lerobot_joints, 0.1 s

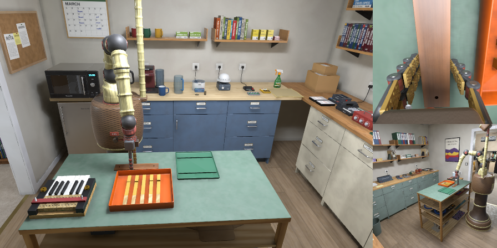R joints -17 26 46 90 1 18 -72, 501 150 26, -1 0 -100, 100 -2 -1, 55. Torso joints 402. Base. Camera 1715 334 853, -90 10 -42, 10 99 2
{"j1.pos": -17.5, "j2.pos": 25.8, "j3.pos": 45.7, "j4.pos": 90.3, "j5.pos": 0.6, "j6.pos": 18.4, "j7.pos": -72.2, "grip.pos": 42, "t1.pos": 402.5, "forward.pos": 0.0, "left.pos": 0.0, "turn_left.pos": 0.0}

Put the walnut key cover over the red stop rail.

{"j1.pos": -15.8, "j2.pos": 23.7, "j3.pos": 44.4, "j4.pos": 91.1, "j5.pos": 0.6, "j6.pos": 21.0, "j7.pos": -74.1, "grip.pos": 34, "t1.pos": 402.6, "forward.pos": 0.0, "left.pos": 0.0, "turn_left.pos": 0.0}
